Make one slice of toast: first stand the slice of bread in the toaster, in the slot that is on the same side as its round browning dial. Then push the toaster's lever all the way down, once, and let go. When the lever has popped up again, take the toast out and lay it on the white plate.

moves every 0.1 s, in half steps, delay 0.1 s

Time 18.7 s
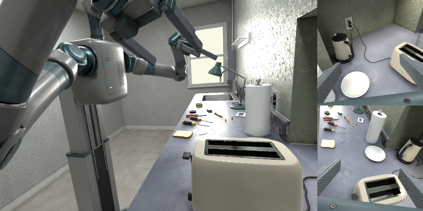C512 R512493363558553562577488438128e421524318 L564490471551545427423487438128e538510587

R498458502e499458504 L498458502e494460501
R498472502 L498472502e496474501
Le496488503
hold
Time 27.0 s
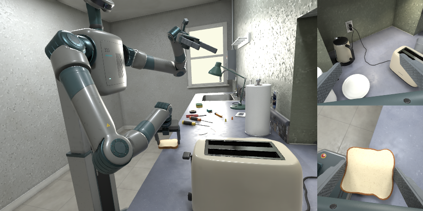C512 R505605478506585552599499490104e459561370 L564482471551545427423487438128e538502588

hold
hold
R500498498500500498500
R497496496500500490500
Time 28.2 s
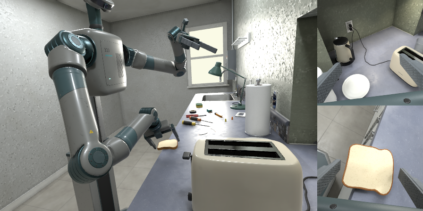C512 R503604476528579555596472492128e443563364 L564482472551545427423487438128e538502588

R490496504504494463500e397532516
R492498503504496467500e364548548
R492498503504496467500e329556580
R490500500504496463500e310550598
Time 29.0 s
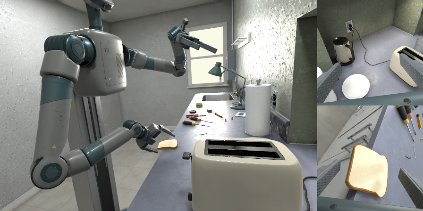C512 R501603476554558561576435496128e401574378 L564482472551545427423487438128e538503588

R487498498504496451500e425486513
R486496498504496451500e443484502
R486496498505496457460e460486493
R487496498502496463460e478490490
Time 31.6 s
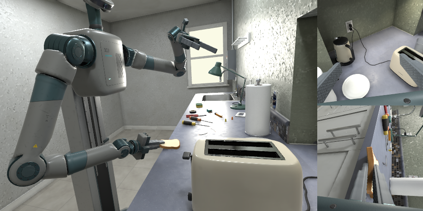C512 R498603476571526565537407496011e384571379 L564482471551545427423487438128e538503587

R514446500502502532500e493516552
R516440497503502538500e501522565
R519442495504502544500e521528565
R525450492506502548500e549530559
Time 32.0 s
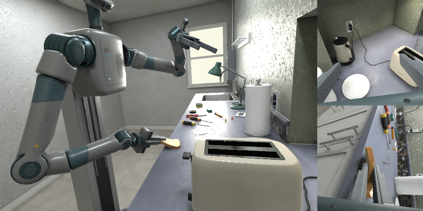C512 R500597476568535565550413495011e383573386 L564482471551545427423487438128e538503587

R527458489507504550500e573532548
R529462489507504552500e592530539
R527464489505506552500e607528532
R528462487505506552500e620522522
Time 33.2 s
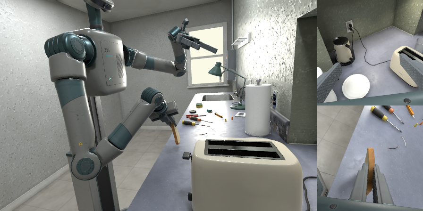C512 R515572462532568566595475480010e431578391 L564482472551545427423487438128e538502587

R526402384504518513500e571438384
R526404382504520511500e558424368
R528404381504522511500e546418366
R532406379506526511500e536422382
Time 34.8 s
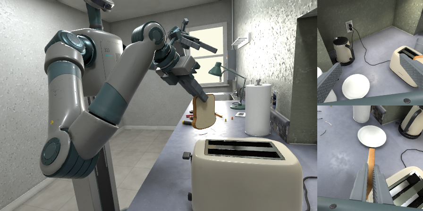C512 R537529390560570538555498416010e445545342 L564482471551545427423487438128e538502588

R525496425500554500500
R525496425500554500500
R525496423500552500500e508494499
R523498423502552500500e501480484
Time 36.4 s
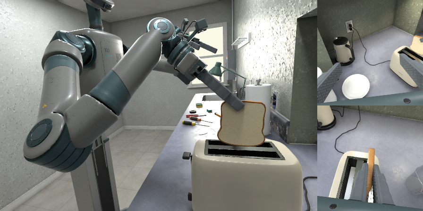C512 R549528353568571479471500404010e446533333 L564482471551545427423487438128e538502588

hold
hold
hold
hold
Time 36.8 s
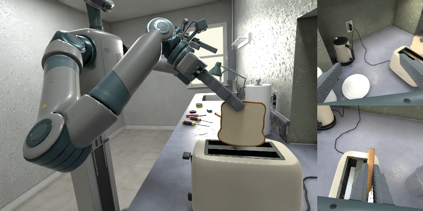C512 R549528353568570479471500404010e446534333 L564482471551545427423487438128e538502588

hold
hold
hold
hold
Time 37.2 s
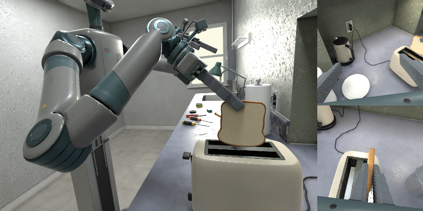C512 R549528353568570479471500404010e446534333 L564482471551545427423487438128e538502588

R500520502
R503544504
R503570506500500502500
R501586504
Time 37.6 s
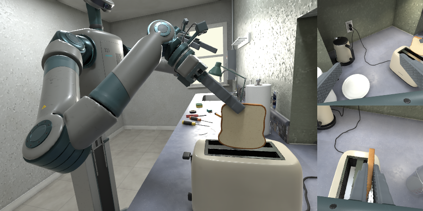C512 R550531353568571479471500404010e445535334 L564482471551545427423487438128e538502588

R498594502
R498594502
R496580503
R496562501
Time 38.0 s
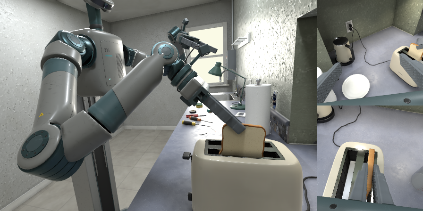C512 R550545354567571479471500404010e439541336 L564482471551545427423487438128e538502588

R496538501
R498518500500500498525
hold
hold
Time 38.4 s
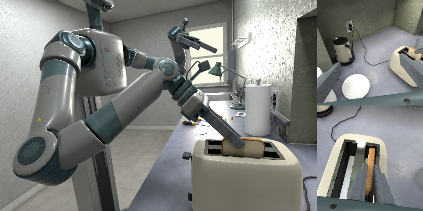C512 R550553354567571479471500404028e435544338 L564482471551545427423487438128e538502588

hold
hold
hold
hold
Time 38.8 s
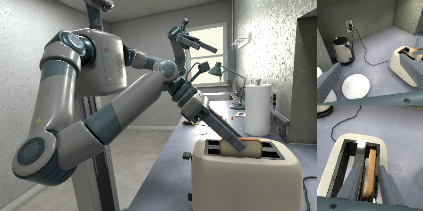C512 R550553354568571479471500404035e435544338 L564482471551545427423487438128e538502588

R487472504
R471446511501500504500
R451434521505500515500
R433440534509500527500e546446472
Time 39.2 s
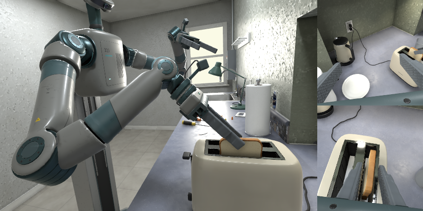C512 R549550354567571479471500404035e435543337 L564482471551545427423487438128e538502588

R422460542513500538500e550426461
R416480545514500546464e547412453
R411500546515500550500e539410455
R403516549515500552500e527416459
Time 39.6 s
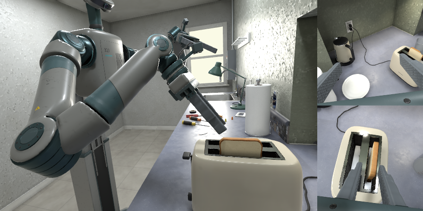C512 R539543360555582483471500404033e441534332 L564482471551545427423487438128e538502588

R394536553515500552500e511422459
R390554554514500548500e497428462 L496498501
R408576544513500538500e482442467
R434592530509500527500e475458474
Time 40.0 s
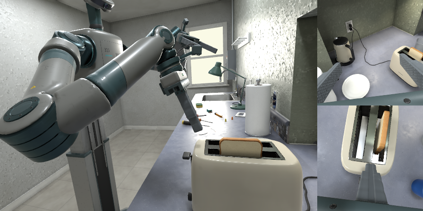C512 R526546367535593489471500404000e444521325 L564482471551545427423487438128e538502588

R460598517507502517500e471486485
R479598508
R489594504503500504500
R494590503
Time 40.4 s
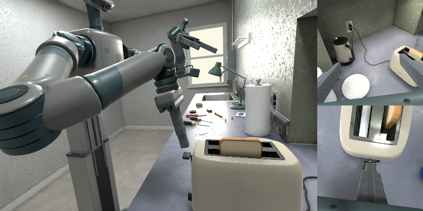C512 R516562371520598494470500405000e440517322 L564482471551545427423487438128e538502587

R496588503
R496588503
R496586503
R496578503
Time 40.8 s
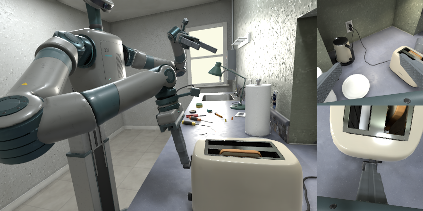C512 R516575371520598494471500404000e436522323 L564482471551545427423487438128e538502587

R496558503
hold
R496514501
hold
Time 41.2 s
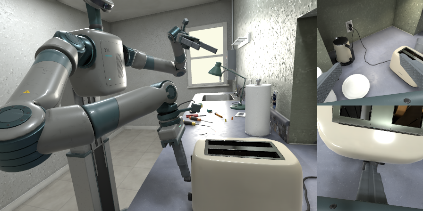C512 R516585372520598494471500404000e434525325 L564483471551545427423487438128e538503587

hold
hold
hold
R487486504
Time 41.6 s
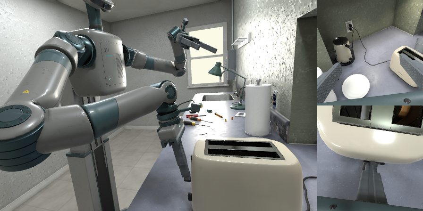C512 R516585372520598494471500404000e434525325 L564482471551545427423487438128e538502587

R479460506
R469428509
R471396509
R479378508
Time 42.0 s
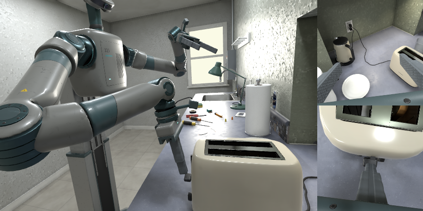C512 R513581372520598494471500404000e433524324 L564483471551545427423487438128e538502587

R489370504500500500540
R503370493500500500540e538440483
R511372482500500502540e539418477
R523380468500500502517e535414478
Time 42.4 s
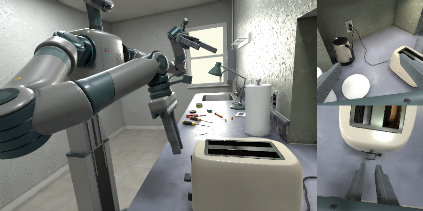C512 R511562373520598494471500404037e437516321 L564482471551545427423487438128e538502587

R529388458e526408477
R529408456e517426483
R525430459e512442488
R518456473e507468493
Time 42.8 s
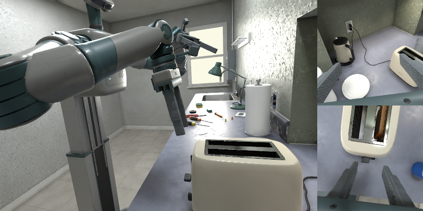C512 R516544367519598494471500404054e441503317 L564482471551545427423487438128e538502587

Re506486497
hold
hold
R498498500
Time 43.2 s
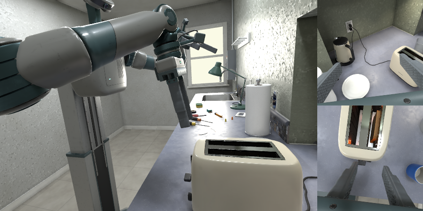C512 R518539363519598495471500404054e442498316 L564482471551545427423487438128e538502587

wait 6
R496498503
hold
hold
R498498502
hold
hold
hold
hold
hold
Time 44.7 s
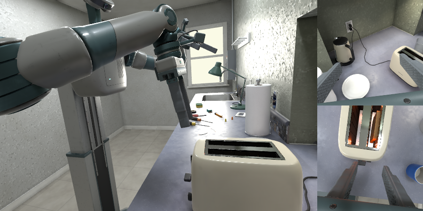C512 R518539364519598494471500404054e442498316 L564482471551545427423487438128e538502587

hold
hold
hold
hold
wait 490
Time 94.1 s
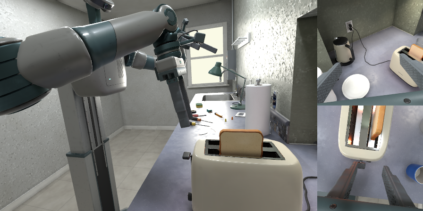C512 R518539364519598494471500404054e442498316 L564482471551545427423487438128e538502587

hold
hold
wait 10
R523502494
R550506485
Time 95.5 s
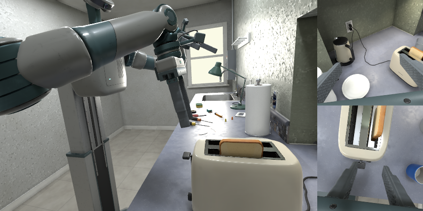C512 R518539364519598494471500404054e442498316 L564482471551545427423487438128e538502587

R583510475500500498500
R606514467
R617520463
R617526463
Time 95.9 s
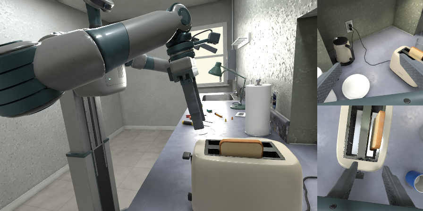C512 R526540361519598495471500404054e448500319 L564482471552545427423487438128e538502587

R598538469
R575550477
R548556484
R529556491
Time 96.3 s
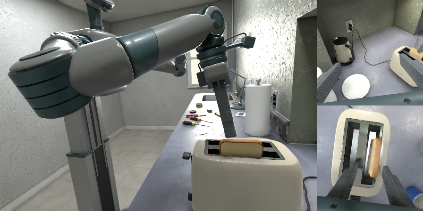C512 R545546355519598495471501404054e458503323 L564483471551545427423487438128e538502587

R513540496
hold
hold
hold
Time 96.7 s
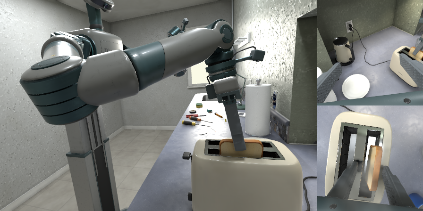C512 R549553354520598494471500404054e459506325 L564482471551545427423487438128e538502588

hold
R498498500500500498460
R498498500500500500460
R498498500500500500460
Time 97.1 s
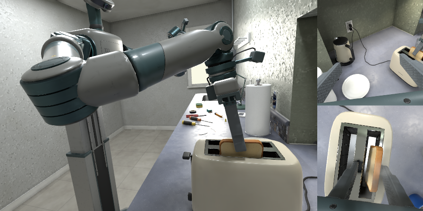C512 R549554354520598494471500404036e459506325 L564482471551545427423487438128e538502588

R498498500500500500490
hold
hold
R498466500
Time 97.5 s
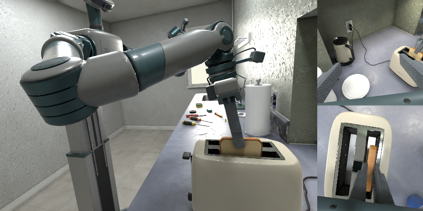C512 R549554354520598494471500404012e459506325 L564482471551545427423487438128e538502588

R498432500
R498392502
R501370508e534428498
R517366526498492500500e547412504
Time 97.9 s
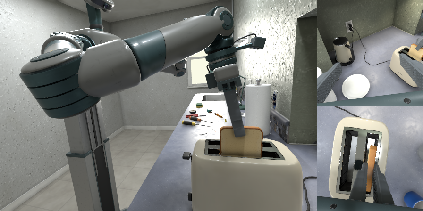C512 R549544354520598494471500404012e460503324 L564482471551545427423487438128e538502588

R535380551496482501500e568400517
R560418579496472501500e588424538
R578456600494462501500e601450556
R591488614494458501500e608482573
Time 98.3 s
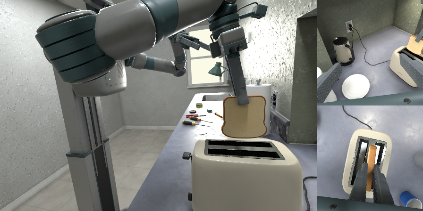C512 R555527362521598495480499402012e469489326 L564482471552545427423487438128e538502587

R596506619494456499500e607494581
R596518621493456497500
R594528620491454495500
R592536620489454496500
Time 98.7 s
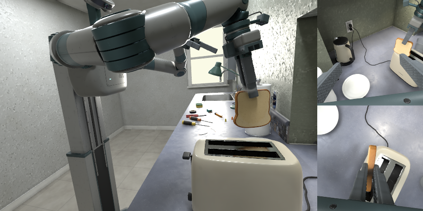C512 R569527377521598496501496400012e485487337 L564482471551545427423487438128e538502587

R590544618489456496500
R589552614489458494500
R588560611489458494500
R586568607486460492500
